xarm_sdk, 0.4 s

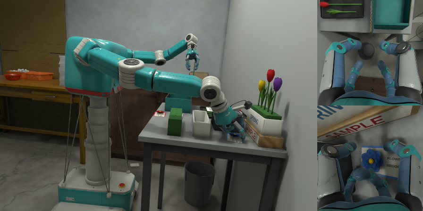R 697 -469 796, 56 26 -79, -71 -35 -61, 10, tips 0 -40 123, 39 0 123, 0 -17 79, -40 0 123. L 580 180 1021, 7 -49 -87, -76 -59 28, 45, tips 0 29 123, 29 0 123, 0 -29 123, -29 0 123. Base. Camera 444 -1220 1043, -5 98 -21, 100 7 6
right.set_servo_cartesian([697.0, -469.3, 795.9, -142.1, -0.9, -64.1])
right.set_gripper_position(64)
right.move_thumb(0.0, -40.1, 123.0)
right.move_index(39.5, 0.0, 123.0)
right.move_middle(0.0, -17.2, 78.8)
right.move_ring(-39.6, 0.0, 123.0)
left.set_servo_cartesian([579.8, 180.1, 1021.0, 162.3, -24.6, -44.4])
left.set_gripper_position(303)
left.move_thumb(0.0, 29.1, 123.5)
left.move_index(29.3, 0.0, 123.0)
left.move_middle(0.0, -29.3, 123.0)
left.move_ring(-29.3, 0.0, 123.0)
base.move(0.0, 0.0, 0.0)

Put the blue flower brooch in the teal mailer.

right.set_servo_cartesian([696.7, -470.2, 793.3, -142.1, -0.9, -64.3])
right.set_gripper_position(62)
right.move_thumb(0.0, -39.6, 123.7)
right.move_index(38.9, 0.0, 123.0)
right.move_middle(0.0, -17.2, 78.6)
right.move_ring(-39.6, 0.0, 122.9)
left.set_gripper_position(307)
left.move_thumb(0.0, 29.3, 124.0)
left.move_index(29.7, 0.0, 123.0)
left.move_middle(0.0, -29.7, 123.0)
left.move_ring(-29.7, 0.0, 123.0)
base.move(0.1, 0.0, 0.0)
